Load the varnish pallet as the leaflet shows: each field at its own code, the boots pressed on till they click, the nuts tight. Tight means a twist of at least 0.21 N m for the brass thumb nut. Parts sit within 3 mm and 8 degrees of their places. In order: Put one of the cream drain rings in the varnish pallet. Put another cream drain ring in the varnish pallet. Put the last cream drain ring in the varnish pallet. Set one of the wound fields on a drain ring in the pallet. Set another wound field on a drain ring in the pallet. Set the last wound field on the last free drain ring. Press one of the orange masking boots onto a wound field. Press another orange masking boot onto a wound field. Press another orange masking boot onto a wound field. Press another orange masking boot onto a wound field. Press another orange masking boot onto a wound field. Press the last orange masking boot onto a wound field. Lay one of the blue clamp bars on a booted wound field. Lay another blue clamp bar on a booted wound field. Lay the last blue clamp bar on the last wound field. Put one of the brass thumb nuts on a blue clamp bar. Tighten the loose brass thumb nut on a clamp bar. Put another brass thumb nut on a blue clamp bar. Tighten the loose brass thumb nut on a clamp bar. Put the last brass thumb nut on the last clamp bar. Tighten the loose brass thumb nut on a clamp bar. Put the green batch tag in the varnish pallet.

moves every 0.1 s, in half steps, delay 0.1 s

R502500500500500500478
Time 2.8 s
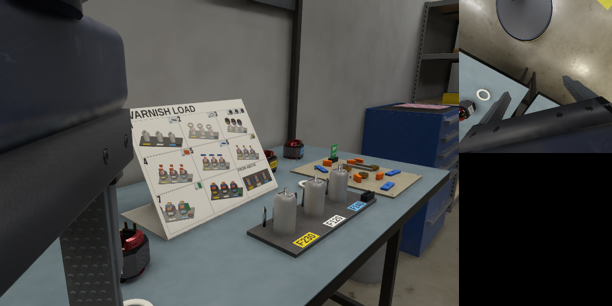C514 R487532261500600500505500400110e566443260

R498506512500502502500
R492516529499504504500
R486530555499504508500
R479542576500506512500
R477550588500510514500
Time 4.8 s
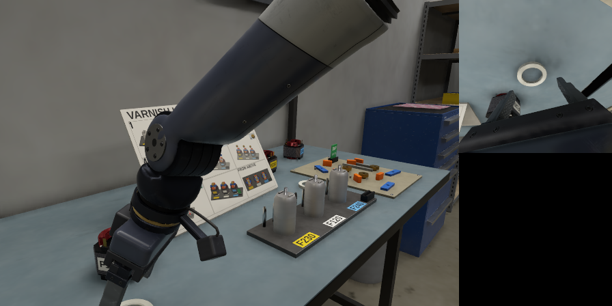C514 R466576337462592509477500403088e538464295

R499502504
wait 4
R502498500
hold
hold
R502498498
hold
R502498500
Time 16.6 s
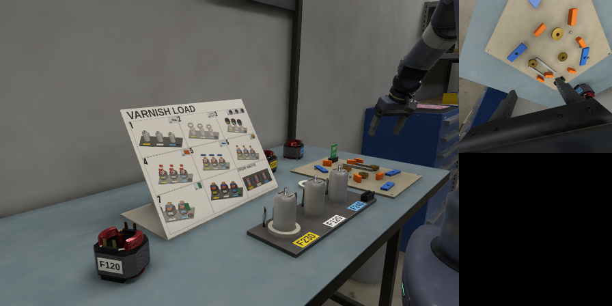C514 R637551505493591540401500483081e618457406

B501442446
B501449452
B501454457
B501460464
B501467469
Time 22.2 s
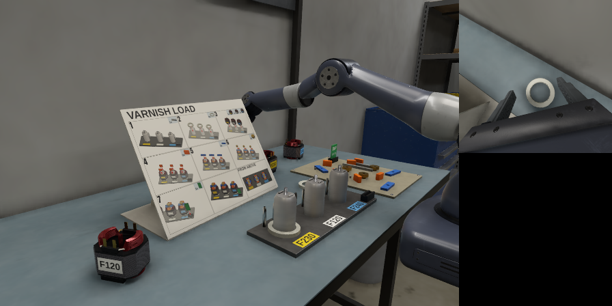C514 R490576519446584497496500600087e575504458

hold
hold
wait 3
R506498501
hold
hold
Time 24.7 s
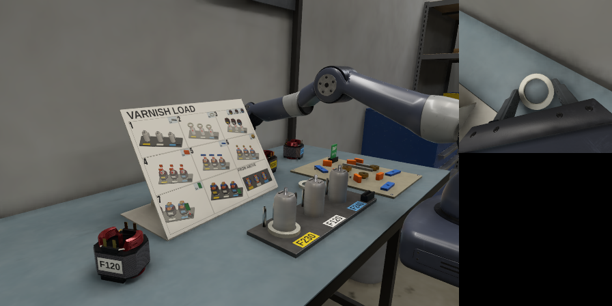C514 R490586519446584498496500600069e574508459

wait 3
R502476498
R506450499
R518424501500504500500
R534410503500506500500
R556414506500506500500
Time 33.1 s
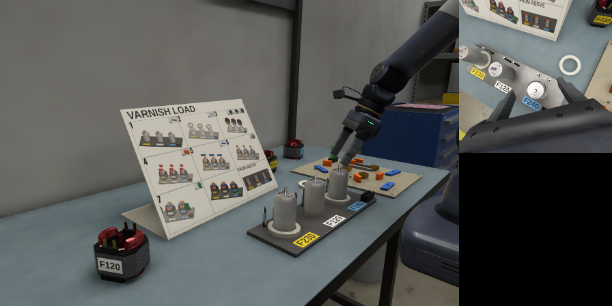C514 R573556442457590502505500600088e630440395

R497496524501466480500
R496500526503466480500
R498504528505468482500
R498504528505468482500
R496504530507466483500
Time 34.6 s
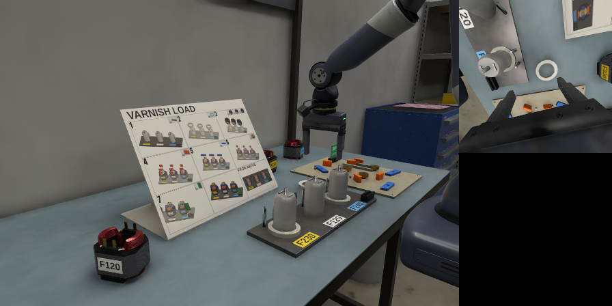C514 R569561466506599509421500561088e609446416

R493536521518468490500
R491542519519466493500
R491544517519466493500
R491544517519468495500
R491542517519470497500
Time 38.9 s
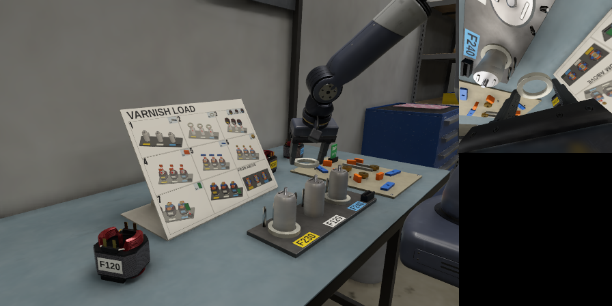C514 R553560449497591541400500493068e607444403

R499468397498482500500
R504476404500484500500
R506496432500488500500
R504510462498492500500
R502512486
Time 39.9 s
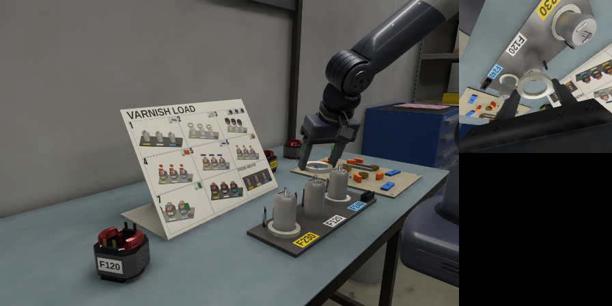C514 R552555421490591540403500475068e617441393

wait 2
R500514502
R500532502
R500538500500502502500
R500538500
R500540500
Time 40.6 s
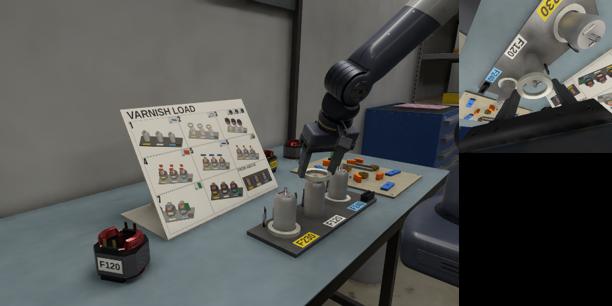C514 R552560421490591540403500476068e612442394

R500542500
R502550500
R502556502
R500556502
R500552500
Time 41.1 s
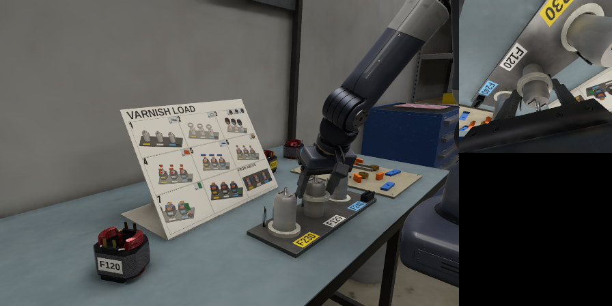C514 R552574421490591540403500476068e598446395

R502540500
R502524500
R502510500
hold
hold
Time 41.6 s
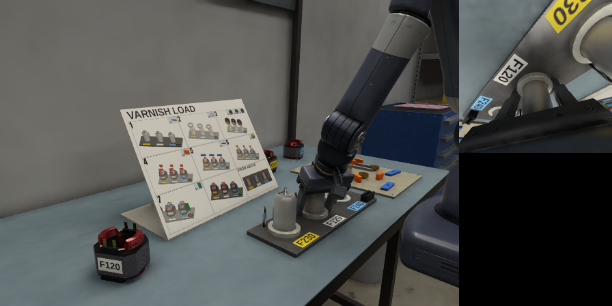C514 R552583420490591540403500476068e588451395

hold
hold
R502498502
hold
hold
hold
R502500502500500500514
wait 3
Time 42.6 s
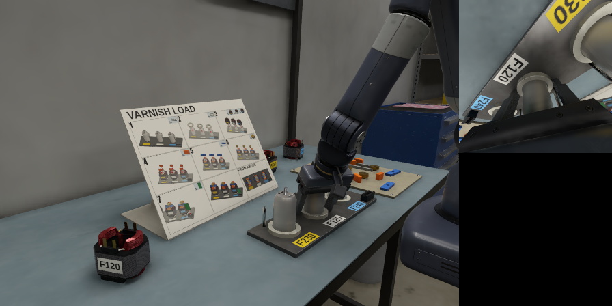C514 R552583421490591540403500476077e588451395

R502488500
R502468500
R502440500
R502414500
R502410514496496499500
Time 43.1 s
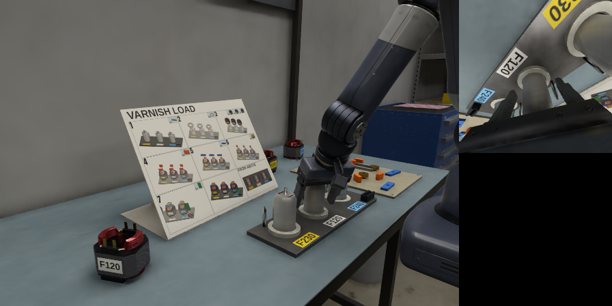C514 R552576421490591540403500476082e596447395

R502424541492490497500
R504450569490486497517
R503472591490482497500
R503488602490480497500
R503496604491480495500
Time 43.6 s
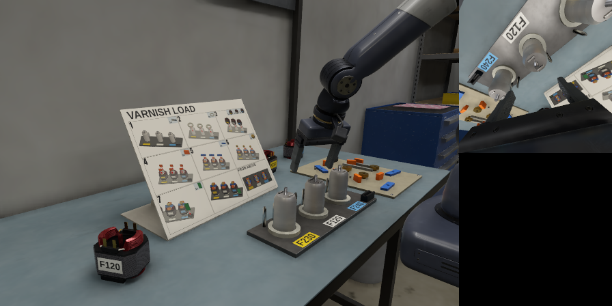C514 R552559434488594532406499466095e614442398

R505500606491480495500
R505500604491480495500
R505500602491480495500
R503502602493480495500
R499502603493480493500
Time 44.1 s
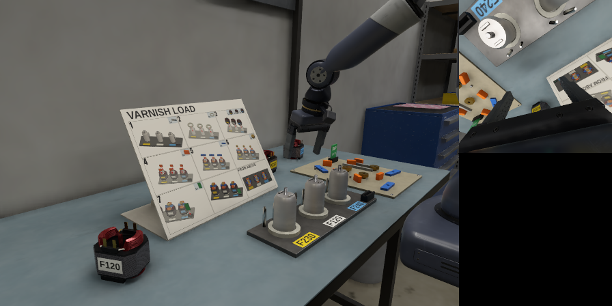C514 R553559463487597520414499450099e609445411

R495500604491480493500
R489500602491480493500
R482500598493480493500
R466500594493480493500
R451498588491480491500
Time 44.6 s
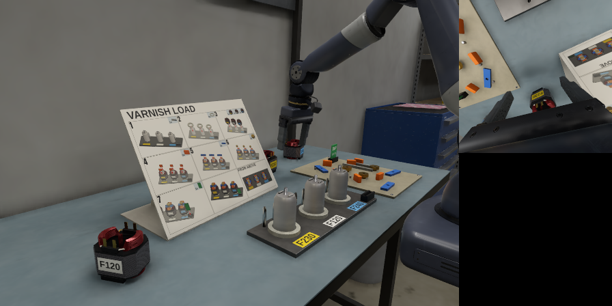C514 R551559491491599509425499434099e600454431

R440502576493482491500
R435510569493482491500
R446516551495484493500
R467520530498490498500
R486514512500494500500
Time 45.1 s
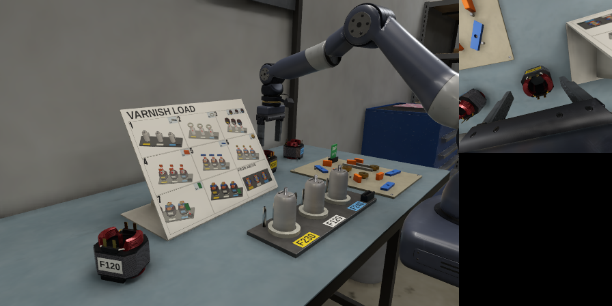C514 R535561511499600500437500422099e586475448

R495508505
R500504502
hold
R502498500500500500500
hold
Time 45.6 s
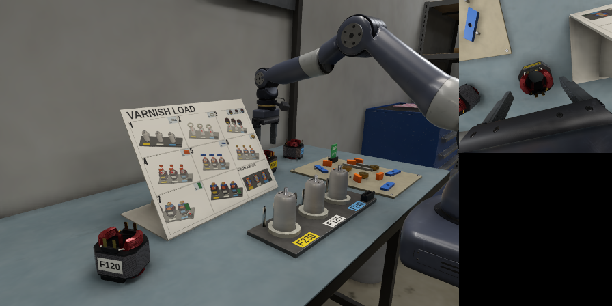C514 R533564513500600500439500420099e584479450

hold
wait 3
R501500496
hold
hold
hold
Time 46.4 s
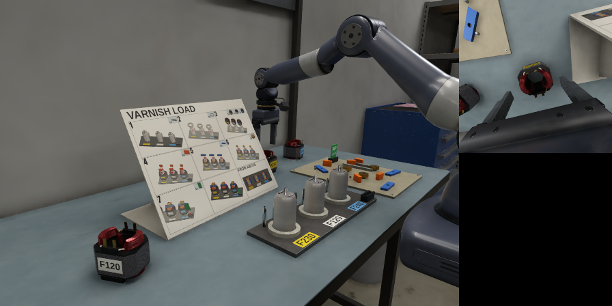C514 R533564513500600500439500420099e584479450

R502510498
R502526498
R502544498500500498500
R500554498
R501550496
R503540496
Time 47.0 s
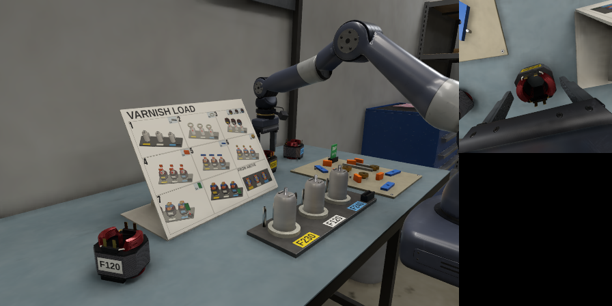C514 R533573513501600500439500420099e582483452

R500528498
R500520498
hold
R502500500
R502498500502500500471
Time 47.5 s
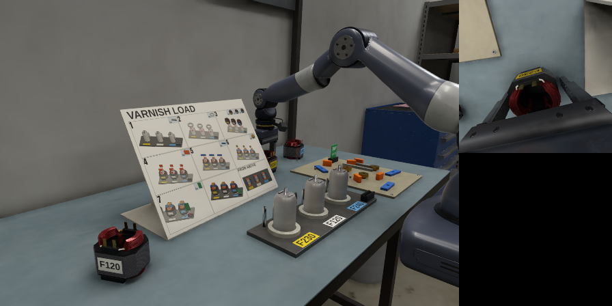C514 R533581512501600500439500420099e581486453

hold
hold
hold
hold
hold
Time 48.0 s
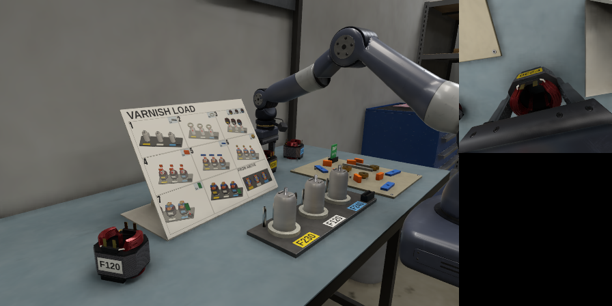C514 R533581513501600501439501420082e581485453

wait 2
R502474498
R503448496
R505410495
R508378487500502502500
R516376474500504502500
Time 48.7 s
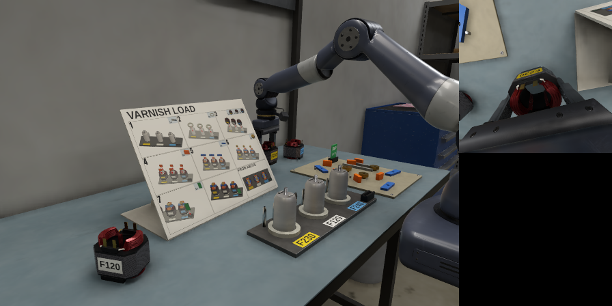C514 R533572512501600500439501420082e583481451

R526390459
R540422437500502500500
R546446418500504500500
R542470405500504500500
R533480398500504500500
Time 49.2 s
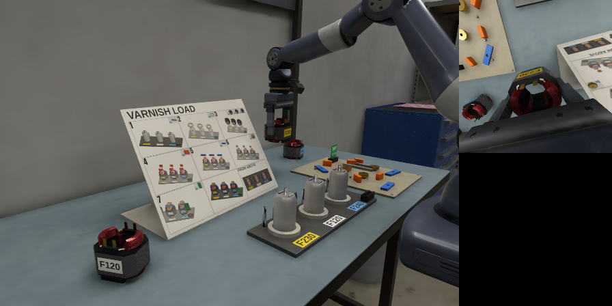C514 R543549495500600500437500423082e593461437

R522486392
R510486390498504500500
R498486391
R490484389500504500500
R484486390
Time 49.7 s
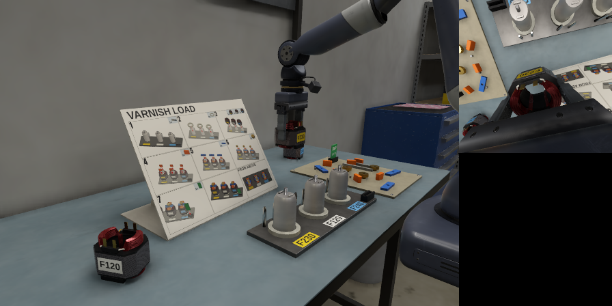C514 R545547465500600500434500425082e602449419

R479486392498502500500
R479486392498504500500
R479486392
R477486394500502502500
R475486391500504502500
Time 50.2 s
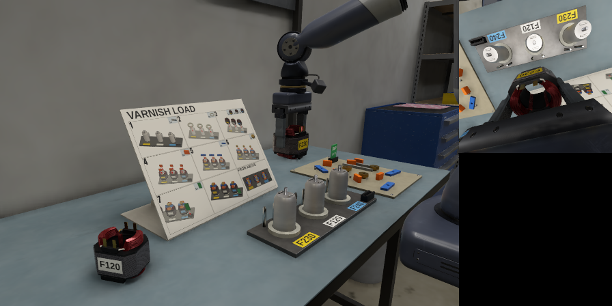C514 R540546436501600500432500427082e606445406

R477488394
R477490392498502500500
R479494396498504500500
R480500402
R485506433500502502500
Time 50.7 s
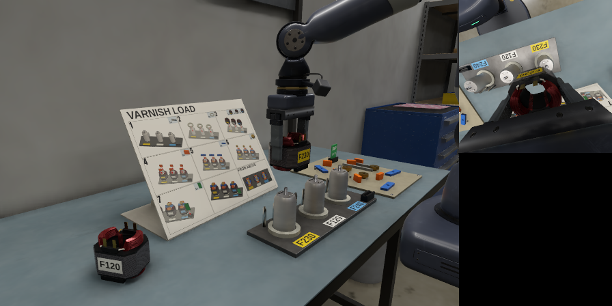C514 R533546407500600500429500429082e606444397

R491508464
R498504486
R499498494
R500494498
hold
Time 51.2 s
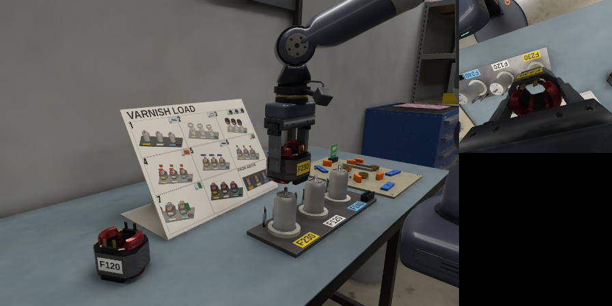C514 R531549399500600500429500430082e603444394

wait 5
R504492503
hold
hold
hold
R502504500500502500500
R502520500
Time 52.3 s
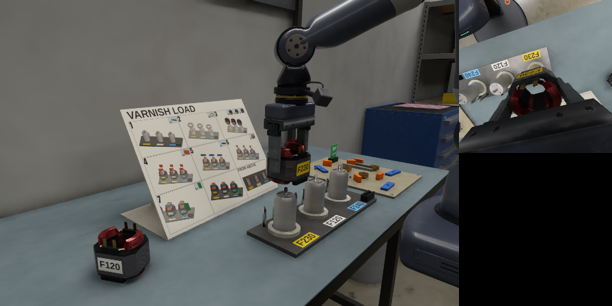C514 R531549399500600500429500430082e603444394

R502530502
R502528502
R502526502500502500500
R502524500
R502526500
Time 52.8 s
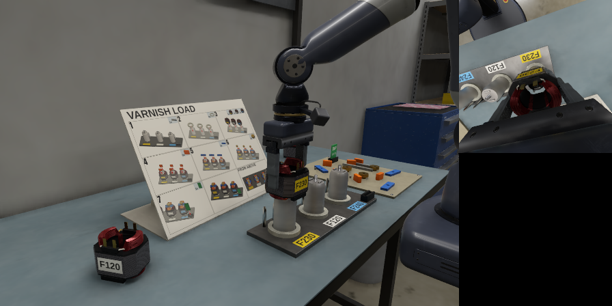C514 R531558399500600500428500431082e597447395

R502532500
R502534500
R504534501
R504532501
R502528500
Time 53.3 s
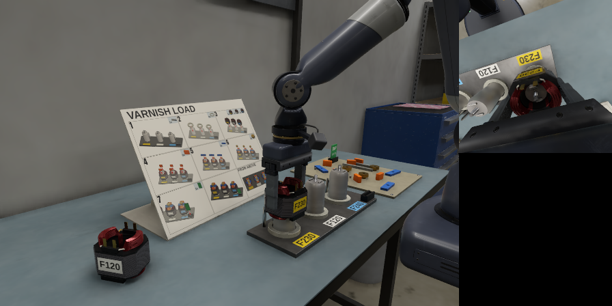C514 R531569399500600500428500431082e590450395

R502518500
R502510500
hold
hold
R504502501500500500514
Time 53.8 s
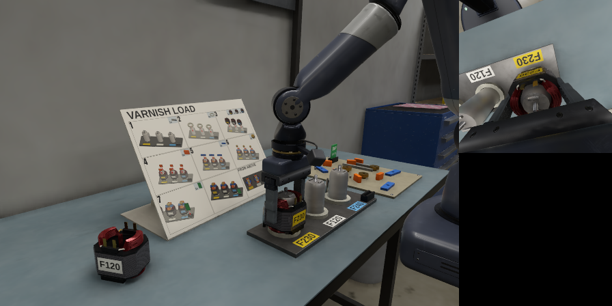C514 R531576399500600500428500431082e586452395

hold
hold
hold
R502496500
R502478500
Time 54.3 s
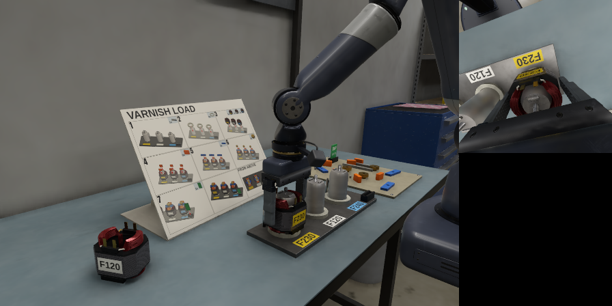C514 R531576399500600500428500431096e585452395

R502456502
R503428505
R506408513500498500500
R513422546502496502500
R521448580504494503503
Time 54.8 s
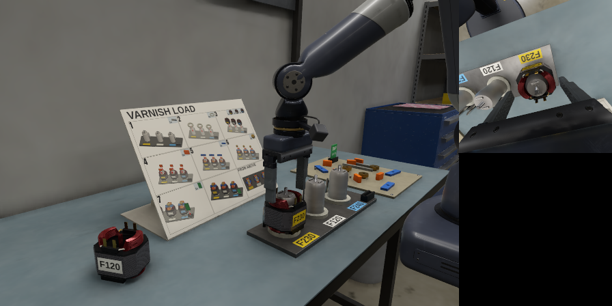C514 R531562400500600500428500431096e595447395

R524474597504494503500
R525488603503494505500
R527500605504494503500
R525504605504494503500
R525506607505494505500
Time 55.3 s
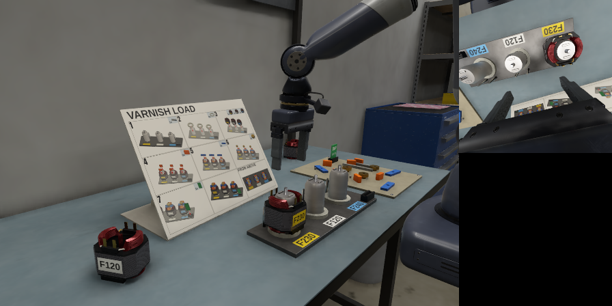C514 R537554425496600503432499427099e603445402

R525508603
R527508605504496503500
R525508605506494503500
R525506605505494505500
R525506603503494505500
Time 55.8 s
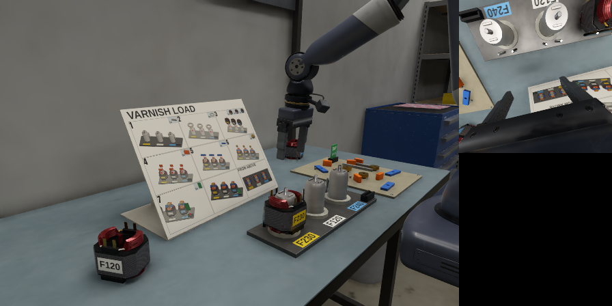C514 R544556454493600505436500423099e603447412

R525508603504494503500
R525508605506496503500
R525506603505496505500
R525506603503494505500
R525508603504494503500
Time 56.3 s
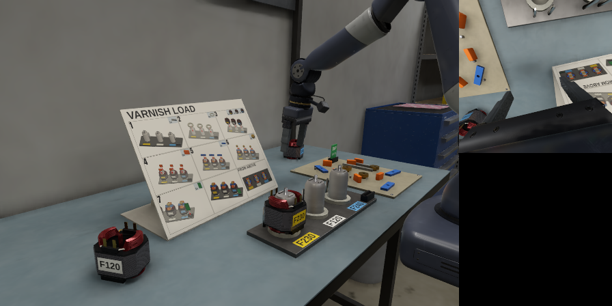C514 R551558482489599508440499420099e603451426

R525508603504496503500
R525506603503496505500
R525506603503494505500
R526506601503494505500
R525506603505496505500
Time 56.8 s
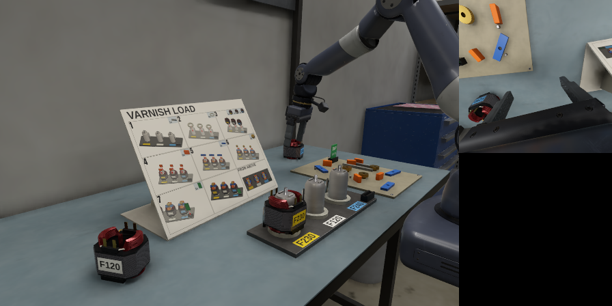C514 R557560511485598509444499417099e603460442

R526506601505496505500
R525506603503494505500
R525506603504494503500
R526506601504496503500
R524504599503496505500
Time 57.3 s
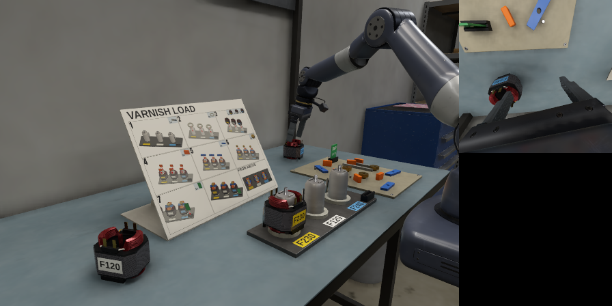C514 R564563540481598511449499414099e605475460

R521504590503496505500
R517504565504496503500
R510500540504498503500
R505496519
R503498508
